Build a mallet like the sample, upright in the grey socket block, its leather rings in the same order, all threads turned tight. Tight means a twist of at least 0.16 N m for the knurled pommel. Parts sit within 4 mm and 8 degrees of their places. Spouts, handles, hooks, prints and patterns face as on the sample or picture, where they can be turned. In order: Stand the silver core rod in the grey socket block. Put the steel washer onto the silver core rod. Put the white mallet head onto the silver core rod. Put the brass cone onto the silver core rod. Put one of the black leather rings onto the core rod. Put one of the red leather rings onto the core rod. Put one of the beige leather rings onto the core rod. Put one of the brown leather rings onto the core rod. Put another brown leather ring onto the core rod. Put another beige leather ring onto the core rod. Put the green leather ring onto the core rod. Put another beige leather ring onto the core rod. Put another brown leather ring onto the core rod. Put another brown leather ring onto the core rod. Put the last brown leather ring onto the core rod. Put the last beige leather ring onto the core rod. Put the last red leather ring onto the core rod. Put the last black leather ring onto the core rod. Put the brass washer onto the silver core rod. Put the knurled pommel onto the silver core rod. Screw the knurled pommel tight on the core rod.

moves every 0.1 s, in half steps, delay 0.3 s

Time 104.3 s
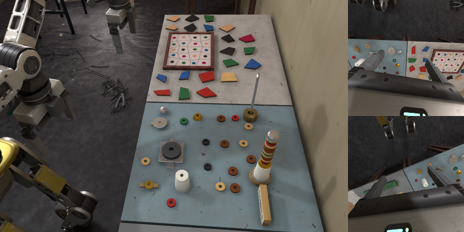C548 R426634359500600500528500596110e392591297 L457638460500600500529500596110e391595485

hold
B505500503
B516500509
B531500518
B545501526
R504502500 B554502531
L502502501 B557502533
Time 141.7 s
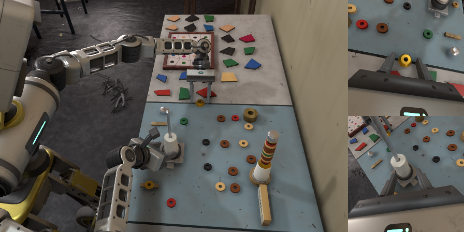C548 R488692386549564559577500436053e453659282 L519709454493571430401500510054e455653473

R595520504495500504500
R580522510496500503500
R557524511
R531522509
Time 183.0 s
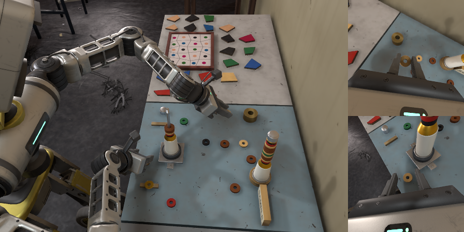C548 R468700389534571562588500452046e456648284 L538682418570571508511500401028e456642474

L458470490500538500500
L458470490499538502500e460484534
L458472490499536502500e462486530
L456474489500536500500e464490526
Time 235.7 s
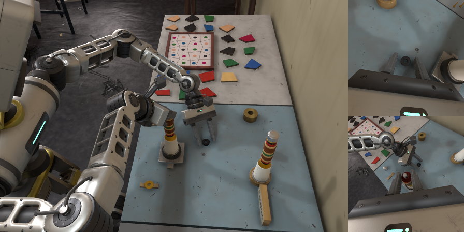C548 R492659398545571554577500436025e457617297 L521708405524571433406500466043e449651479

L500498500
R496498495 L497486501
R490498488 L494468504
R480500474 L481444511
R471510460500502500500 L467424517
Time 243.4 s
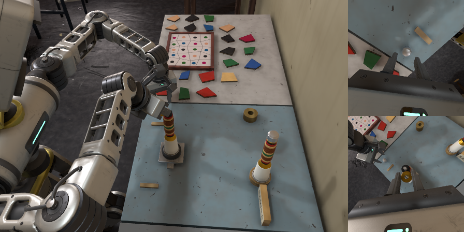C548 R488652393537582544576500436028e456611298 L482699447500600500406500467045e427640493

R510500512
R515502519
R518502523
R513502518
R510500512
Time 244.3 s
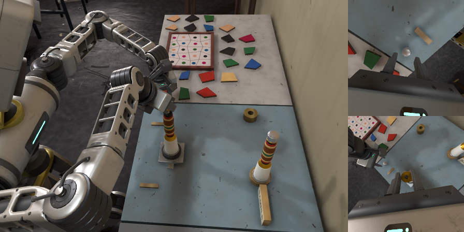C548 R492652398537582544576500436028e457612303 L482699447500600500406500467045e427639493

hold
hold
R500510500 L500506500
R500518500 L501514498
R501518498 L502526496
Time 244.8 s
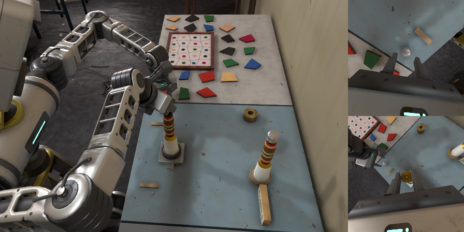C548 R492654398537582544576500436028e457613303 L482699447500600500406500467045e427639493

R501512498 L500534496
R500506500 L499534497
L502530496
L501522498
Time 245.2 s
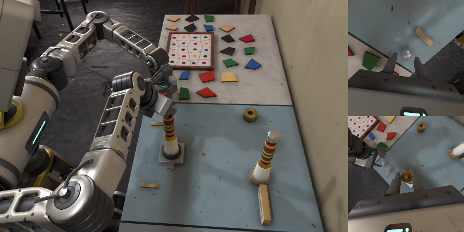C548 R492656398537582544576500436028e458614303 L483702447500600500406500467045e428640493

L501512498
hold
L500502500
hold
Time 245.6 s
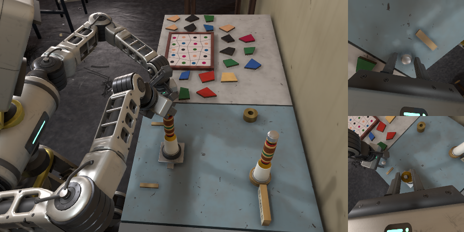C548 R492657398537582544576500436028e458614303 L483709446500600500406500467045e429641492

hold
R500504500500500500522 L500500500499500502460
L500500500499500502460
L501500498500500500471
hold
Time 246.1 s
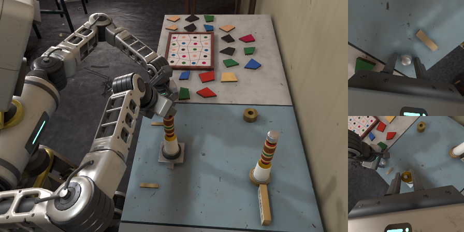C548 R492657398537582544576500436028e458614303 L483709446500600500406500467045e429642492

L500498500
R497498496 L501486498
R493496492 L503468490
R485494481 L507442470
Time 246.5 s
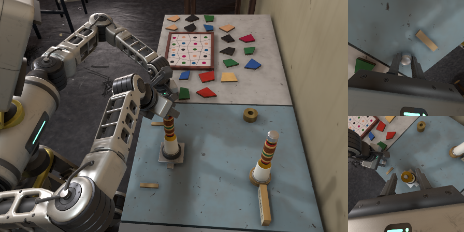C548 R492657398537582544576500436050e458614303 L483709446500600500406500467028e429642492

R476496472e496496487 L510424451e534482486
R474520468e493502465 L510416438e548476477
R473548466e494510463 L511416431
R471564465 L512416429
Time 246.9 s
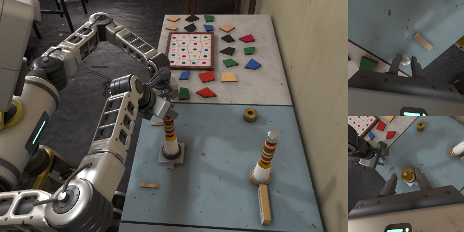C548 R489657395537582544576500435050e457614299 L484700441500600500406500466028e433639491

R469566464 L512416429
R466564460 L509416430
R465558459 L506414431
R465550459 L505412433
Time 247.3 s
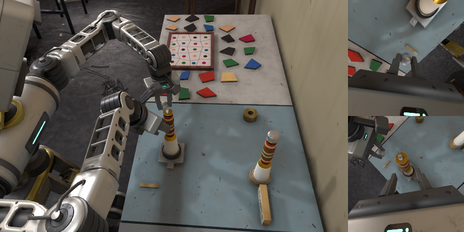C548 R484665389537582544576500435050e456616293 L486684429500600500406500467028e442636486

R465544459 L506412436e544452446
R471534465 L504422444e529442452
R476524472 L502436452e515434458
R483516480 L503460463e509454469
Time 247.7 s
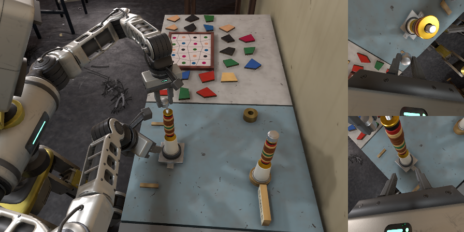C548 R477677380537582544576500436050e455622284 L487666414500600500406500467028e454629475

R490510488 L505482473e507474479
R496504495 L505496487e503488490
hold
hold
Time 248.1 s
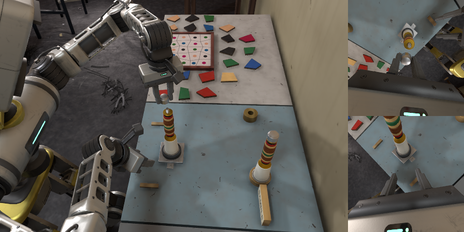C548 R471683373537582544576500436050e453625278 L488651402500600500406500467028e459616465

hold
hold
hold
L499500502
hold
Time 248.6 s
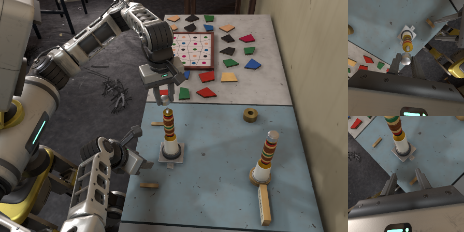C548 R471684373537582544576500436050e453625278 L488651401500600500406500467028e459615464

hold
L500500500
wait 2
L503500495
L504500488
L506502480501500498500
L507502477
L507502481
L505502489
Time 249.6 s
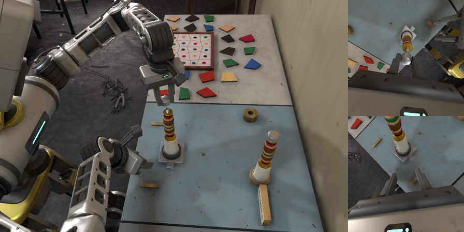C548 R471684373537582544576500436050e453625278 L489651400500600500406500467028e460615464

L502508496
L500516500
hold
L500504500
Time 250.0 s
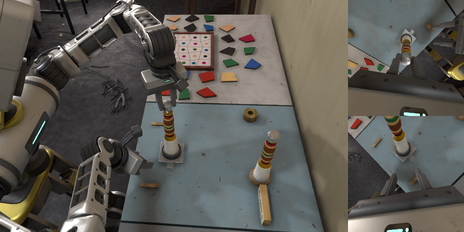C548 R471684373537582544576500436050e453625278 L490652396500600501406501467028e462614460

hold
hold
hold
hold
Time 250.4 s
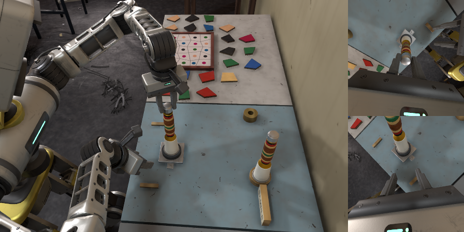C548 R471684373537582544576500436050e453625278 L490654396500600500406500467028e462616461

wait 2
L500498500500544500504
L500500500500588500500
L500500500500606500500
L500500500500606500500e503508499
L500500500500606500500e497496501
L500500500500606500500e497492501
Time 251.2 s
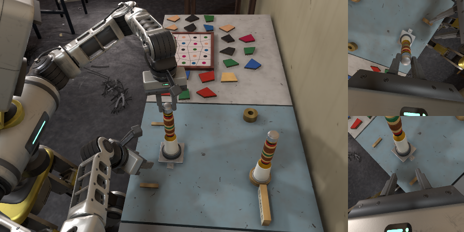C548 R471684373537582544576500436050e453625278 L490654396500600500400500498028e463617460

L500500500499608502500
L500500500499608502500
R500502500 L500500500500606500500e498494499
L500500500500606500500
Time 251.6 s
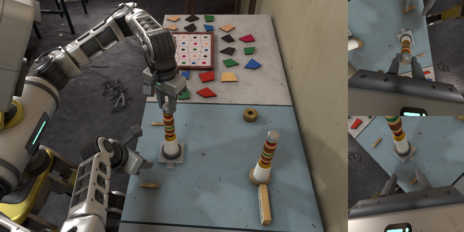C548 R471684373537582544576500436050e452625278 L490654396500600500428500570028e463617461

L500500500499608502500e500500500
L500500500499608502500
L498500499500608500500
L498500499502600501500
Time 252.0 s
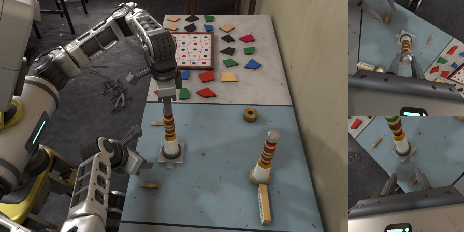C548 R471684373537582544576500436050e453625278 L490654396500600500500500600028e463618461

L500500500502562501500
L500500500501522503500
L499500502
hold
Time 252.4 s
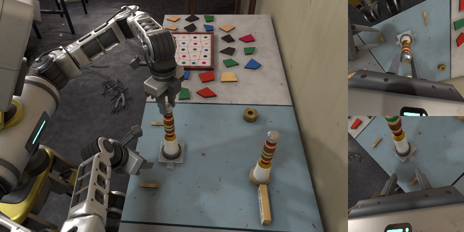C548 R471684373537582544576500436050e453625278 L490655396500600500570500571028e464620460

hold
L499500502502500501500
L500500500500500500515
hold
hold
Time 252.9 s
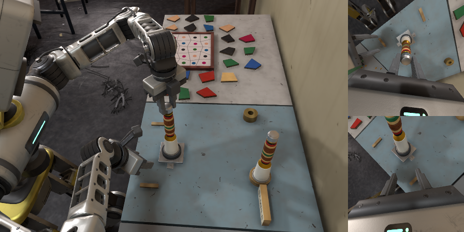C548 R471684373537582544576500436050e453625278 L490655396500600500577500564028e464621460

hold
L500500500502476501500
L500500500500432500500e495486502
L500500500500400500500
L499500502500388500500
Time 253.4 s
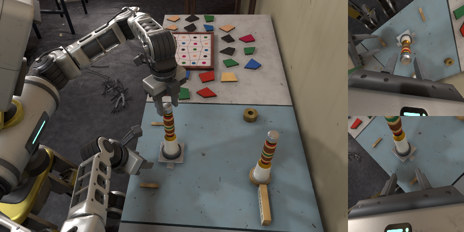C548 R471684373537582544576500436050e453625278 L490655396500600500577500564043e464621460

L500500500500388500500
L500500500500388500500e493482501
L500500500500388500500
L500500500500388500500
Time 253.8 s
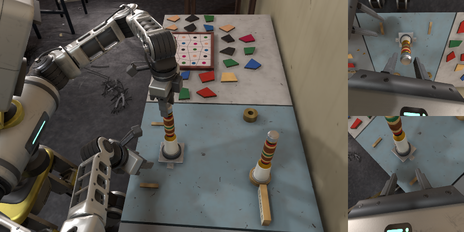C548 R471684373537582544576500436050e453625278 L490655396500600500523500597043e463618460

L500500500500388500500
L500500500500388500500e493482501
L500500500500388500500
L500500500500388500500
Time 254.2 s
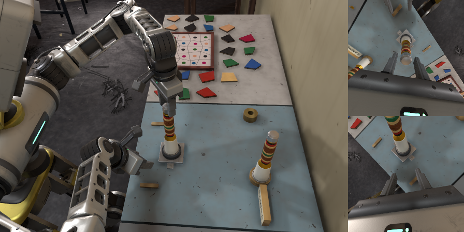C548 R471684373537582544576500436050e452625278 L490655396500600500435500576043e462615461

L500500500500388500500
L500498500500388500500e492480498
L500498500500388500500
L500500500502388501500
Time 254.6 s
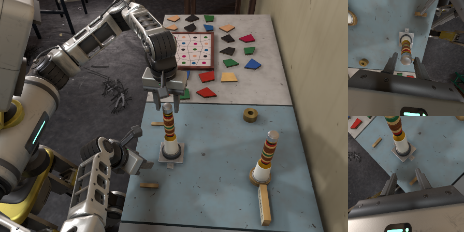C548 R471684373537582544576500436050e453625278 L490655396500600500401500513043e461612461

L500502500502388501500
L500500500501388498500e490480497
L500500500501388498500
L500498500500388500500
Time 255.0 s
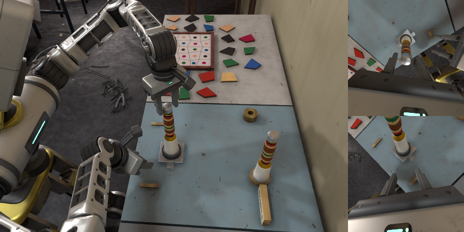C548 R471684373537582544576500436050e453625278 L490655396499600500424500435043e459608461

L500500500500388500500e488478496
L500500500500388500500
L500500500500388500500
L500500500500388500500
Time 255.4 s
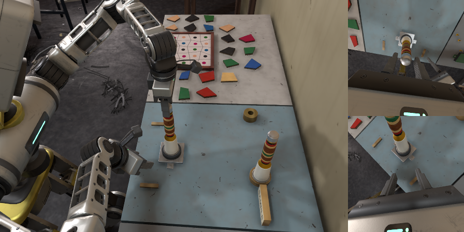C548 R471684373537582544576500436050e453625278 L490655396500600500497500400043e457605460

L500500500500388500500e488476492
L500498500500388500500
L500498500500412500500
L500500500500456500500
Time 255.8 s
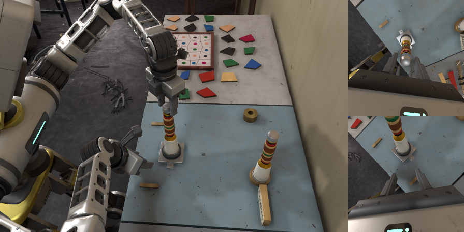C548 R471684373537582544576500436050e452625278 L490655396500600500572500431043e455600459

hold
hold
hold
L500500500500502500480
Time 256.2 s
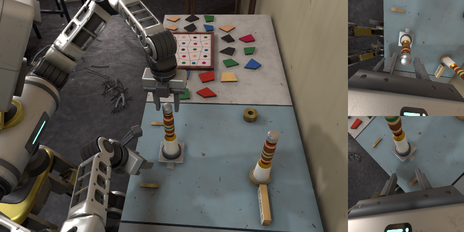C548 R471684373537582544576500436050e453625278 L490655396500600500599500485043e453597458

hold
hold
hold
L500500500500524500493
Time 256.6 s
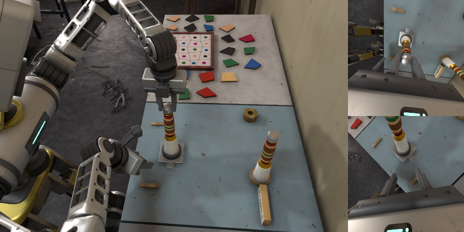C548 R471684373537582544576500436050e453625278 L490655396500600500599500485028e453597458

L500502500500568500504
L500502500500598500500
L500502500500608500500e509516505
L500502500500610500500
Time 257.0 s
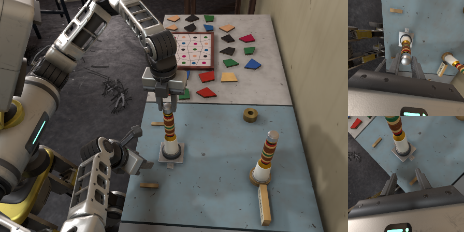C548 R471684373537582544576500436050e453625278 L490655396500600500596500471028e453597458

L500502500500610500500
L500502500500608500500
L500502500500608500500
L500502500500610500500e507516504
